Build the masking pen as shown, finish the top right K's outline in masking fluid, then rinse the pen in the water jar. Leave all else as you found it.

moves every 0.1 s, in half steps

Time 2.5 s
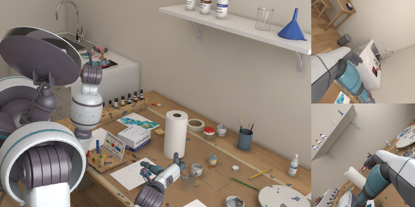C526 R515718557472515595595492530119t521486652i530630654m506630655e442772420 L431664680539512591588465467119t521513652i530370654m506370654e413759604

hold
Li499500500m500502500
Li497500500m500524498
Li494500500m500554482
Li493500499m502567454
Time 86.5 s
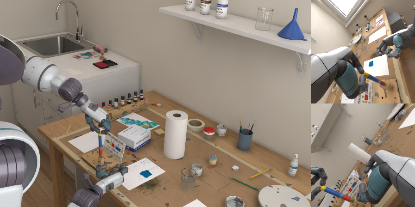C526 R460749589484504599599506516021t524529633i525587635m508555593e385777436 L447724617519596519408510538000t524457633i528432635m509445584e310643654

Lt500498499i500503499
hold
hold
Lt500498500
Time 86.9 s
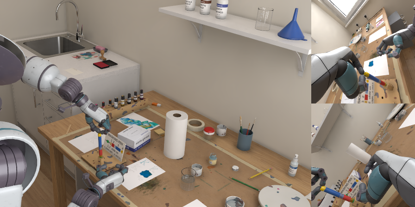C526 R460749589484504599599506516021t524529633i525587635m508555593e385777436 L447724617519596519408510538000t524456633i528433635m509445584e310643654

hold
L500496500
L500492500t501498499i500502499
L500490500
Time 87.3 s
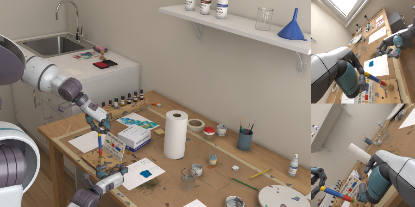C526 R460749589484504599599506516021t524529633i525587635m508555593e385777436 L447724617519596519408510538000t524455633i528434635m509445584e310643654

L500490500
L500492500t500498500
Lt500498500i500502500
Lm500500498
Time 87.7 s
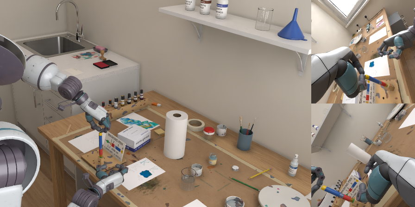C526 R460749589484503599599506516021t524529633i525587635m508555593e385777436 L447722617519596519408510538000t524453632i528435634m509445584e309642654

Lt501497499i501503499m500500497
Lt501496498i501504498m500500497
L501500498t501495498i501504498m500499497
L503500497t500497499i500503499m500499497
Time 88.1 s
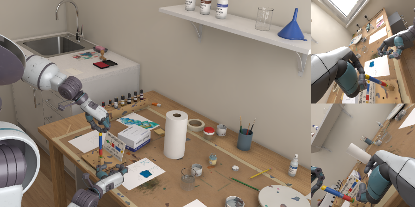C526 R460749589484504599599506516021t524529633i525587635m508555593e385777436 L447722617519596519408510538000t524452632i528437634m509445580e310642654

Lt500499500i500501500m500500499
Li499500500m500501503
Li500499500m500501504
Lt500503500i500496500m500501505
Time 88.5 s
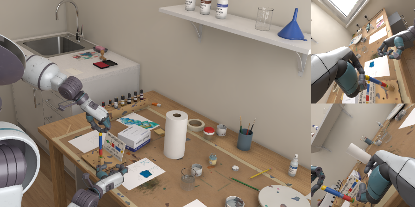C526 R460749589484503599599506516021t524529633i525587635m508555593e385777436 L448722616519596519408510538000t524453633i528435635m509445581e310642654

Lt500509501i499488501m500503505
Lt500512502i498485500m500501509
Lt500510501i498487500m500499508
hold
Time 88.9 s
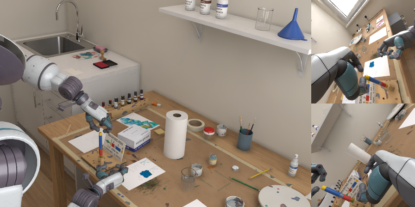C526 R460749589484503599599506516021t524529633i525587635m508555593e385777436 L448722616519596519408510538009t524463634i526421635m509447590e310642654

Lt500502499
hold
hold
L496506501
L492514502
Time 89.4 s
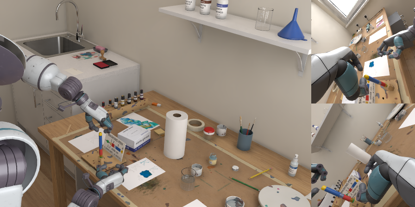C526 R461749589484503599599506516021t524529633i525587635m508555593e385777436 L447723617519596519408510538013t524465633i526418635m509445592e310642654

L494518502
L498514501
L500508500
hold
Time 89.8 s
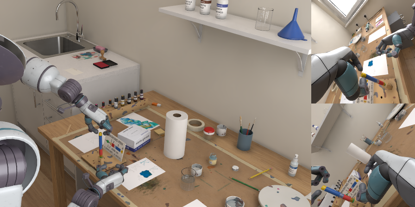C526 R461749589484504599599506516021t524529633i525587635m508555593e385777436 L447725617519596519408510538013t524465633i526418635m509445592e309644654

hold
Lt500498500i500502500
Lt500495500i501505500
hold
Li501505500
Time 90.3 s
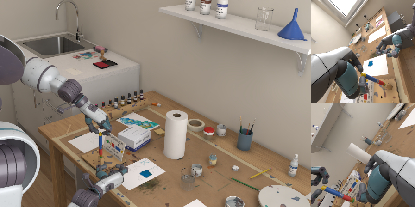C526 R460749589484504599599506516021t524529633i525587635m508555593e385777436 L447725617519596519408510538007t524461633i527422635m509445592e309644654

Li500505500
Li500505500
Lt500498500i500505500
Lt500497500i501505500
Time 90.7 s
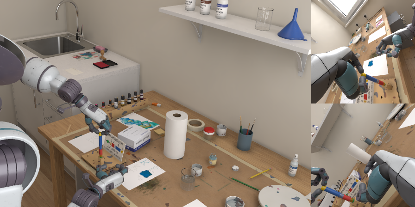C526 R460749589484503599599506516021t524529633i525587635m508555593e385777436 L447725617519596519408510538002t524460633i527428636m509445592e309644654

Lt500499500i500501500
Lt501495497i501505497m500500499
L500502500t501492496i501507495m500500496
Lt501495497i501505497
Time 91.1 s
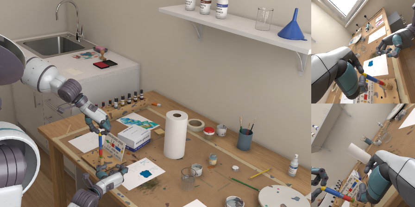C526 R460749589484503599599506516021t524529633i525587635m508555593e385777436 L447725617519596519408510538000t524458632i527430634m509445590e309644654

Lt501495499i501505499m500500496
hold
L500504500t501494498i501505498m500500498
L500510500i501506497
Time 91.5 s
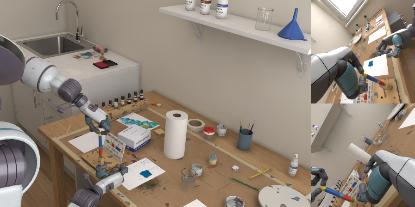C526 R460749589484503599599506516021t524529633i525587635m508555593e385777436 L447725617519596519408510538000t524458633i527430635m509445587e309644654

L500514500
L500518500t501493497i501507497m500500499
L499522502
L499526502t502491497m500500498
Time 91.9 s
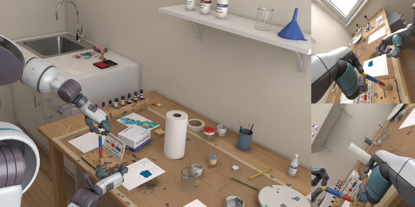C526 R460749588484503599599506516021t524529633i525587635m508555593e385777436 L447726616519596519408510538000t524458632i527430634m509445586e310644654

L499530502i502509497
L499532502
L499532504t502489496m500500499
L499526504i501510498m500500499
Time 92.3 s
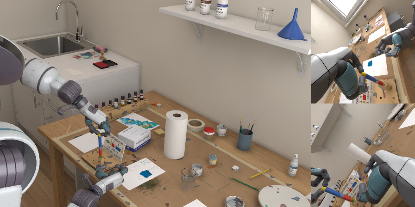C526 R460749588484503599599506516021t524529633i525587635m508555593e385777436 L447727616519596519408511538001t523459632i528430633m509445584e310645654

L499510502
L499498502t503488496i501511496m500500499
L501492502e498488499
L500488500t503486494i502511495m500500498
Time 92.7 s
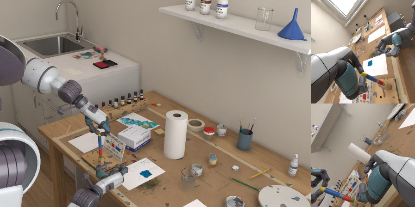C526 R460750589484504599599506516021t524529633i525587635m508555593e385777436 L447726617518596519408510538000t523459633i527431634m509445583e310644654

L499484498t503487494i502510495m500499498
L500488500t502488494m500499497
Lt502492496i501506497m500499497
hold
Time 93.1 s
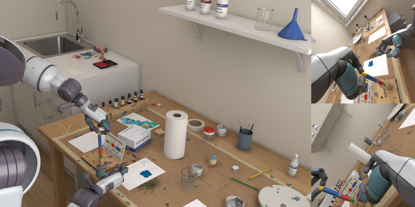C526 R460749589484503599599506516021t524529633i525587635m508555593e385778436 L447724617519596519408510538001t523459633i527431634m509444580e309643654

hold
L500504500
L500508500
L500510500
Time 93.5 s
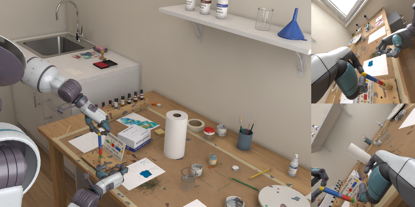C526 R460749589484503599599506516021t524529633i525587635m508555593e385777436 L447726617519596519408510538001t523459633i527431634m509444579e310644654

L500510500
L500508500
hold
hold
hold
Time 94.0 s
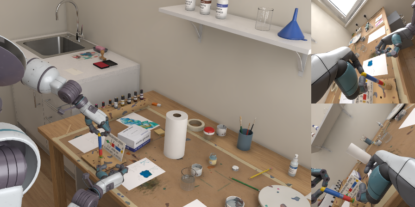C526 R460749589484503599599506516021t524529633i525587635m508555593e385777436 L447727616519596519408510538001t523459633i527431634m509444579e310644654

Rt500504500i500497500 Lt501496499i501503499
Rt500502500i500499500 Lt499500500i500501500
Rt501507498i501494498m500500497 Lt500501500i500499500
Rt500501500i500498500m500499500
